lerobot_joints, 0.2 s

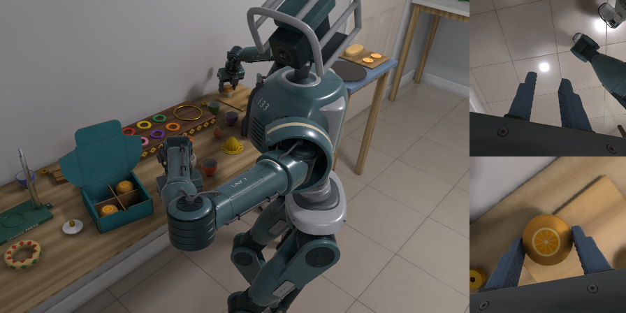R joints 112 109 -130 78 -110 53 -137, 255 -747 48, 18 -35 -92, -89 -46 0, 56. L joints 97 52 -103 133 88 -83 16, 325 177 152, 0 2 -100, -90 -44 -1, 28. Torso joints 408. Base. Camera 167 1033 980, 2 -80 -59, -100 -5 4
{"right_j1.pos": 112.3, "right_j2.pos": 108.7, "right_j3.pos": -129.6, "right_j4.pos": 78.3, "right_j5.pos": -109.8, "right_j6.pos": 53.0, "right_j7.pos": -136.7, "right_grip.pos": 51, "left_j1.pos": 96.9, "left_j2.pos": 52.4, "left_j3.pos": -102.8, "left_j4.pos": 132.7, "left_j5.pos": 87.9, "left_j6.pos": -82.7, "left_j7.pos": 15.8, "left_grip.pos": 25, "t1.pos": 408.5, "forward.pos": 0.0, "left.pos": 0.0, "turn_left.pos": 0.0}

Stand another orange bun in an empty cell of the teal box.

{"right_j1.pos": 112.3, "right_j2.pos": 108.7, "right_j3.pos": -129.5, "right_j4.pos": 78.3, "right_j5.pos": -109.8, "right_j6.pos": 53.0, "right_j7.pos": -136.7, "right_grip.pos": 47, "left_j1.pos": 96.9, "left_j2.pos": 52.4, "left_j3.pos": -102.8, "left_j4.pos": 132.7, "left_j5.pos": 87.9, "left_j6.pos": -82.7, "left_j7.pos": 15.8, "left_grip.pos": 25, "t1.pos": 408.5, "forward.pos": 0.1, "left.pos": 0.3, "turn_left.pos": 0.0}
